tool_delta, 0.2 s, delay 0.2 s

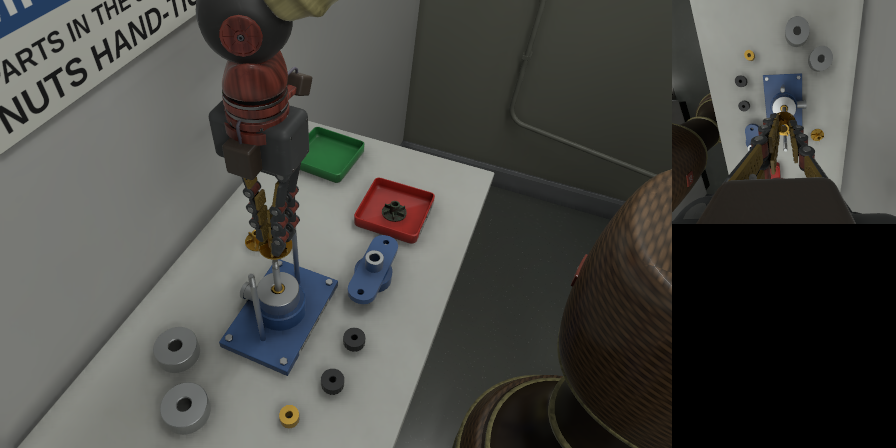R -78 483 438, 0 100 0, -91 0 42, 15. Camera 670, 0 73 68, 100 0 0

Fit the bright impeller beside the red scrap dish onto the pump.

R503500516500501500495
